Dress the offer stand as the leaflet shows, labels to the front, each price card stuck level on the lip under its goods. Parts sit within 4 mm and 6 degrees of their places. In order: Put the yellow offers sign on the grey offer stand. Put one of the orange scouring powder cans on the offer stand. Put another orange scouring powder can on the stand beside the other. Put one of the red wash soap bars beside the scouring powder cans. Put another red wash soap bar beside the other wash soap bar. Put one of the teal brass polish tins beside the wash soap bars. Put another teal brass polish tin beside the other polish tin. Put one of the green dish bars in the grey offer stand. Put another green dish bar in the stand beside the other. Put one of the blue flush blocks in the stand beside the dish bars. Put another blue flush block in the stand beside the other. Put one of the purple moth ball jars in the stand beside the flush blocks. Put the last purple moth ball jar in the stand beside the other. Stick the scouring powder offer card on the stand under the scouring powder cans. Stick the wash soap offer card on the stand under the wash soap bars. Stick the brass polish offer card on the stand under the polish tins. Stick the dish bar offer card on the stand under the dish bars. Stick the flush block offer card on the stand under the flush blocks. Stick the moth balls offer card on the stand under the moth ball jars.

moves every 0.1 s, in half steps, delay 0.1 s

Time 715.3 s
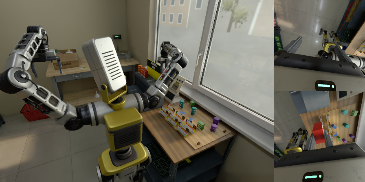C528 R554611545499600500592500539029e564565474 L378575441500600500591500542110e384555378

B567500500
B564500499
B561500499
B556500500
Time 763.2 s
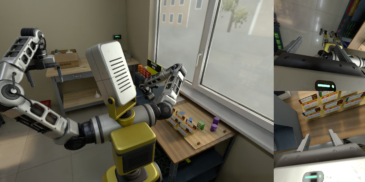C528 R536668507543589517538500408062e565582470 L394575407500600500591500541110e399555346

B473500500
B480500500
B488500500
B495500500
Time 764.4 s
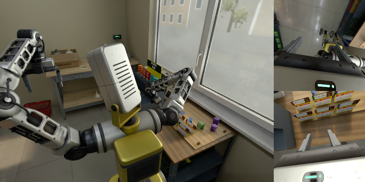C528 R547669496539590520548498412054e577584455 L398575397500600500591500541110e404555334

R583522488491456509500
R562518490493466508500e584570430
R547514492494472505500e547534446
R544512494495474503500e523488455
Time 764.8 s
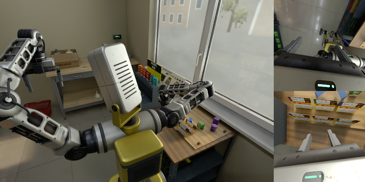C528 R563674494526594524572498431054e600598439 L398575397500600500591500541110e404555334

R547512492495474503500e504454462
R560516490491470504500e494432461
R583520488489460505500e491434455
R600522486488450508500e498452454
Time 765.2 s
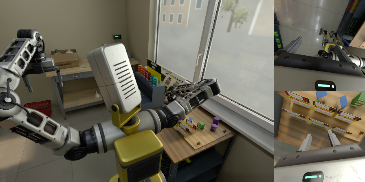C528 R574677492517596523586497449054e602591430 L398575397500600500591500541110e404555334

R606524484487446506500
R606526484486446503500
R607526483483444502500
R611528481482442500500
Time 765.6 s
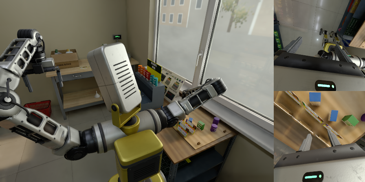C528 R597683489505598518599498486054e603586422 L398575397500600500591500541110e404555334

R615528479483440497500
R617528480481438498500
R612526483481440498500
R585520487487454497500
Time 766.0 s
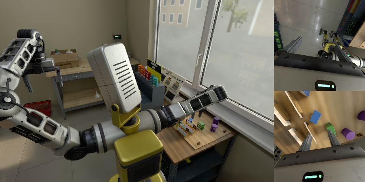C528 R622688485499600505595499530054e608596421 L398575397500600500591500541110e404555334

R556512490492470497500
R526506494
R508502498499496498500
hold
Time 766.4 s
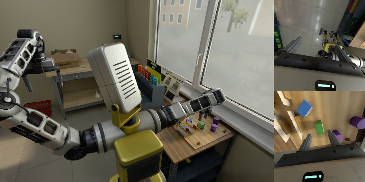C528 R632691483500600500588500547054e608602424 L398575397500600500591500541110e404555334

hold
hold
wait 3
R501514502
R501532502
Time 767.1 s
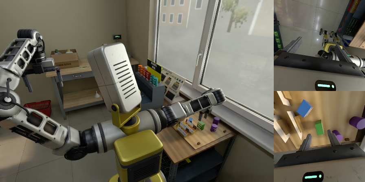C528 R632691483500600500588500547054e608602424 L398575397500600500591500541110e404555334

R500548500
R500552500
R500546500
R499536503
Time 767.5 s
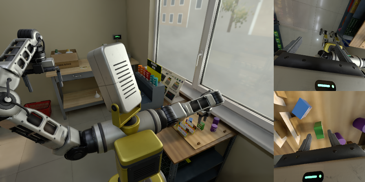C528 R633700484500600500588500547054e608607427 L398575397500600500591500541110e404555334

R501518502
R500506500
hold
hold
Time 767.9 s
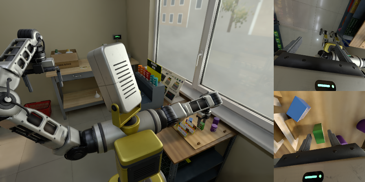C528 R633705484500600500588500547054e608610429 L398575397500600500591500541110e404555334

R500500500500500500462
hold
hold
hold
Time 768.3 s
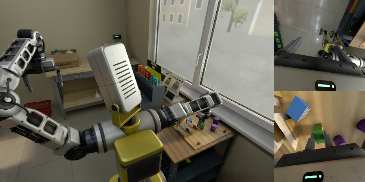C528 R633705484500600500588500547027e608610429 L398575397500600500591500541110e404555334

R500490500
R497474499
R489450496
R471430492
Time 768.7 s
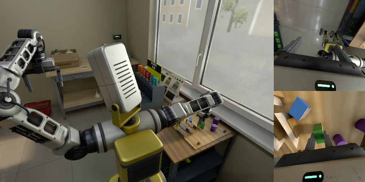C528 R632701484500600500588500547027e608609428 L398575397500600500591500541110e404555334

R452414488500502500500
R431406483498504501500e495432453
R420402479498504501500
R418402478501504502500
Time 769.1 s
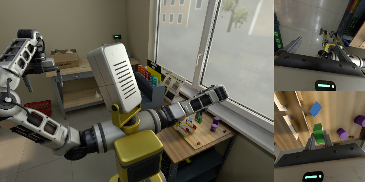C528 R620682481500600500589500546027e608595420 L398575397500600500591500541110e404555334

R417404476501504502500
R414406475498504501500
R407414474498504501500
R395430472499504503500
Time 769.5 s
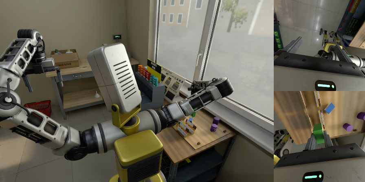C528 R602662475501600500590499543027e603581409 L398575397500600500591500541110e404555334

R387452469499504503500
R379472468498504501500e488482490
R379488468498504501500e501500502
R385496470499504503500e499500512
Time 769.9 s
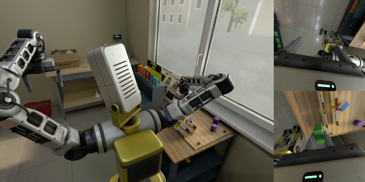C528 R577652469501600500591499541027e599573404 L398575397500600500591500541110e404555334

R405500475499504503500e494494519
R433500482
R460500491
R483500497501502502500
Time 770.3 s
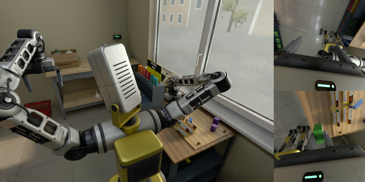C528 R560652464501600500592499539027e597572408 L398575397500600500591500541110e404555334

hold
hold
B501500500
B504500500
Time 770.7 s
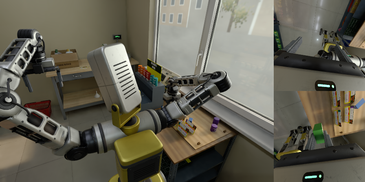C528 R559652463500600500593500538027e597572408 L398575397500600500591500541110e404555334

B509500500
B516500500
B523500500
B529500500
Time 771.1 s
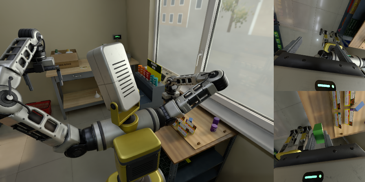C528 R557652468500600500592500538027e596572411 L396575401500600500591500541110e403555337

B535500500
B540500500
B546500500
B551500501
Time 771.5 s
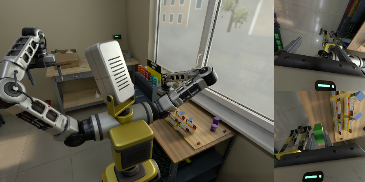C528 R550652482500600500592500538027e590572425 L390575416500600500591500541110e397555351

B555500501
B559500500
B563500500
B566500500
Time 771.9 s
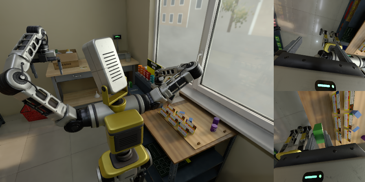C528 R540652505500600500592500538027e580572447 L379575438500600500591500541110e387555372

B569500500
B571500500
B572500501
B572500501
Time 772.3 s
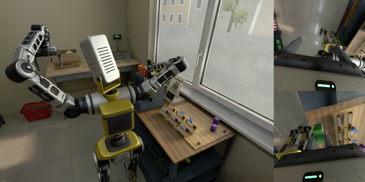C528 R527652533500600500592500538027e567572474 L367575466500600500591500541110e374555399

B573500500
B572500500
B571500500
B570500500
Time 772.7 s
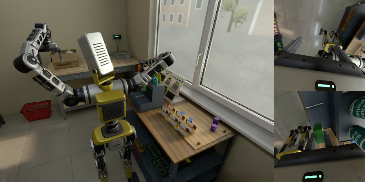C528 R514652562500600500592500538027e554572503 L353575495500600500591500542110e361555428

B568500500
B564500501
B561500501
B557500500
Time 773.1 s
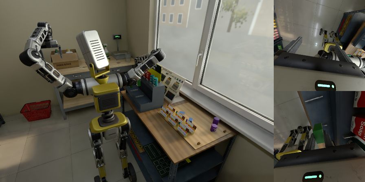C528 R501652589500600500592500538027e542572530 L341575521500600500591500542110e349555455

B553500500
B548500500
B543500500
B537500500
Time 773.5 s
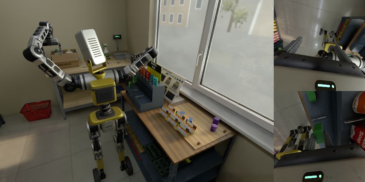C528 R492652609500600500592500538027e532572552 L332575542500600500591500542110e339555476

B532500500
B526500500
B519500500
B512500500
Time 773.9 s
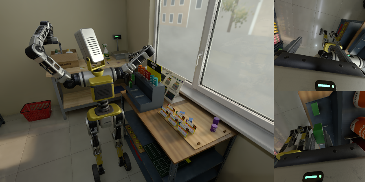C528 R486652621500600500592500538027e526572565 L326575554500600500591500542110e333555489

B506500500
hold
hold
hold
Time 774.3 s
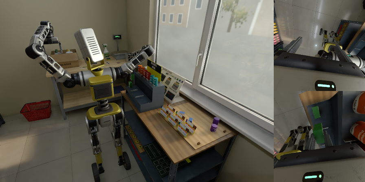C528 R486652623500600500592500538027e524572568 L325575555500600500591500542110e332555492

hold
hold
R501520497
R500544496
R501576493
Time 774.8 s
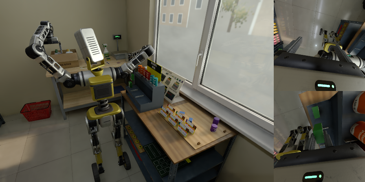C528 R486654623500600500592500538027e525572568 L325575555500600500591500542110e332555492

R503594492
R500582491
R501556493
R500528496
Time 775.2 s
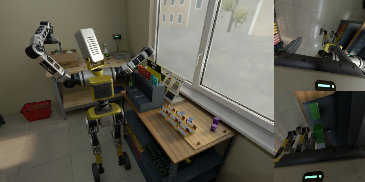C528 R486671621500600500592500538027e526576577 L325575555500600500591500542110e332555492

hold
hold
hold
hold
R503512501500498500500
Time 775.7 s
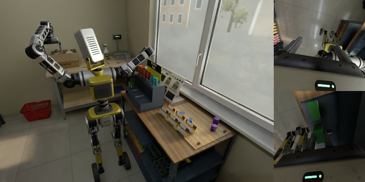C528 R486675621500600500592500538027e526577579 L325575555500600500591500542110e332555492

R503524501
R502530499
R502530499
R500524500
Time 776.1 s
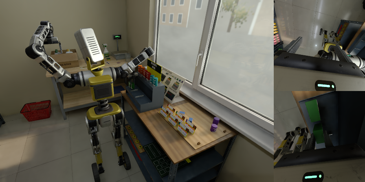C528 R486679621500600500592500539027e526579581 L325575555500600500591500542110e332555492

R500514500
hold
hold
hold
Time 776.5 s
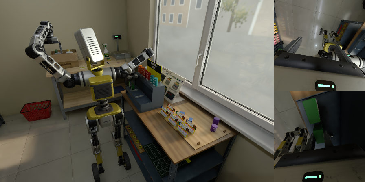C528 R487683621500600500592500539027e527581583 L325575555500600500591500542110e332555492

hold
R499500498
hold
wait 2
R500502500500500500515
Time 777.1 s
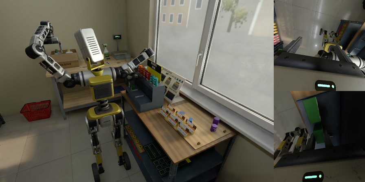C528 R486683620500600500592500539027e527581583 L325575555500600500591500542110e332555492

hold
hold
hold
R499490498
R499472498
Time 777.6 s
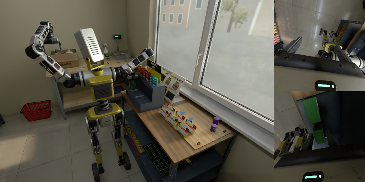C528 R486683620500600500592500539042e527581584 L325575555500600500591500542110e332555492

R502450499500504500517
R505428497502512499500
R512416492502530499500
R520412486503556501500e494470416
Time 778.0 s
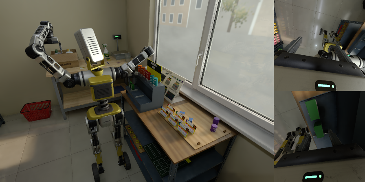C528 R487673620500600501594499535059e525575576 L325575555500600500591500542110e332555492

R526414480504574500500e512502407
R528416480504580498500e522526413
R530416479504580498500e523538429
R531414480504580498500e523542442
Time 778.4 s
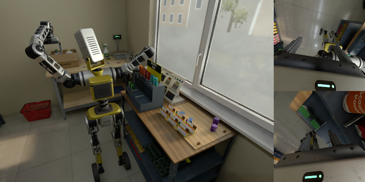C528 R492654616502600504599499487059e527574557 L325575555500600500591500542110e332555492

R531418478504582498500e521544456
R534426474503582496500e520544468
R539434472503580496500e518544473
R547446468503580496500e512536470
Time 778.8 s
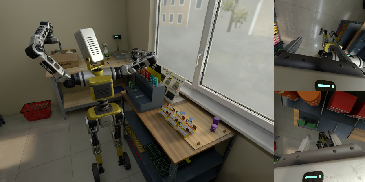C528 R499636611505600505574499432059e531583546 L325575555500600500591500542110e332555492

R555460462503580496500e498520461
R560472455500580496500e496520455
R555484457500568496500e492516457
R542494468501550497500e493514468
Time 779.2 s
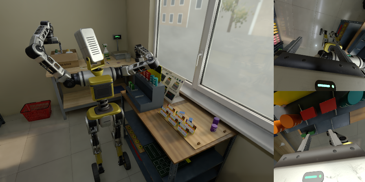C528 R510627603510600502523500403059e532590537 L325575555500600500591500542110e332555492

R526498480499530498500e497510481
R512500492499512498500
hold
hold
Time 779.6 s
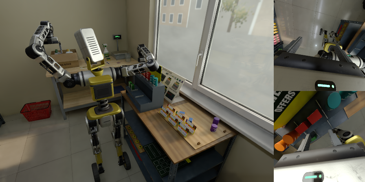C528 R516626598511599500497500400059e531592532 L325575555500600500591500542110e332555492

B499500500
B493500500
B483500500
B470500500
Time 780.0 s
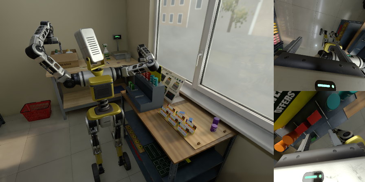C528 R517626597512599500498500400059e531592531 L326575554500600500591500542110e332555491

B459500501
B450500501
B443500501
B438500500
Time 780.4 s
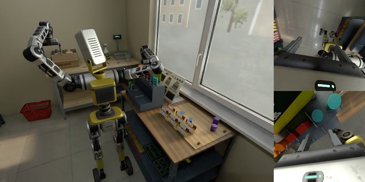C528 R525626580512599500498500400059e538592516 L334575537500600500591500542110e339555476

B436500501
B436500501
B438500501
B443500500
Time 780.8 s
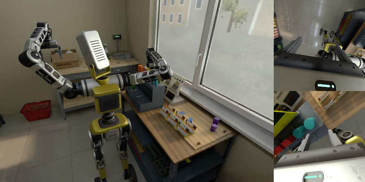C528 R536626554512599500498500400059e550592491 L346575511500600500591500542110e351555451

B451500500
B461500501
B471500501
B483500500
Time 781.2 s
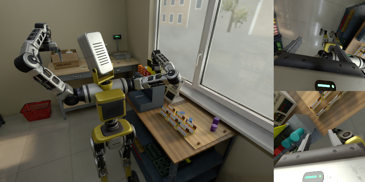C528 R545626536511599500498500400059e559592472 L354575492500600501591500542110e360555431

hold
hold
R514500502499510498500 B500500500
R539500494499522498500
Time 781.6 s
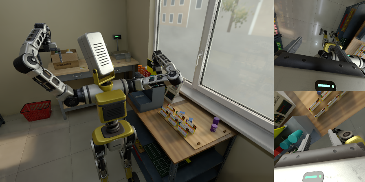C528 R546626534512599500498500400059e561592468 L355575490500600500591500542110e362555427

R572502487499540498500
R594506487499556498500e493500486
R606520488498566496500e499506494
R607538485498574496500e502506499
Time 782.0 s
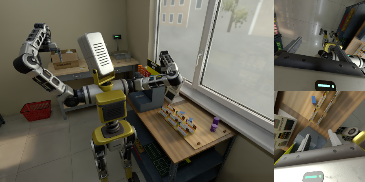C528 R563627531512599495464499407059e559591465 L355575490500600500591500542110e362555427

R595562484497578495500e504506504
R581584487496578496500
R566602490496574497500
R556612490496570497500
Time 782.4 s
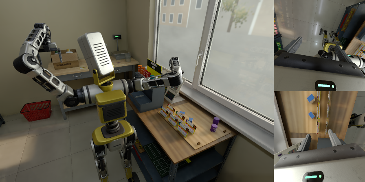C528 R582642528508599486419498441059e560593465 L355575490500600500591500542110e362555427

R549616491496570497500e521532525
R547616492496570497500e524538531
R548616494495570498500e523538538
R548614494496568497500e522542540
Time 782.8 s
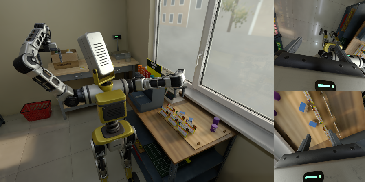C528 R593667526500598480401498490059e565599471 L355575490500600500591500542110e362555427

R545608496496564497500e520546541
R540596496497558499500
R528572497499544498500e511516541
R518546500499528498500e505488542
